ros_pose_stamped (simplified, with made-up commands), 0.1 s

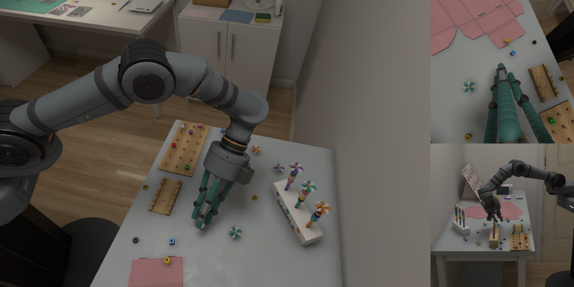R 551 -128 46, -45 -47 -76, -87 6 49, 26. Base. Camera 536 -385 647, 12 63 -77, 99 -17 1
pose: {position: {x: 0.5507, y: -0.1283, z: 0.0458}, orientation: {x: 0.686, y: -0.640, z: -0.008, w: 0.346}}
gripper: {position: 0.0258}
base: {forward: 0.0000, left: 0.0000, turn_left: 0.000}

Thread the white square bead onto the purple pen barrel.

pose: {position: {x: 0.5521, y: -0.1310, z: 0.0447}, orientation: {x: 0.598, y: -0.705, z: 0.041, w: 0.380}}
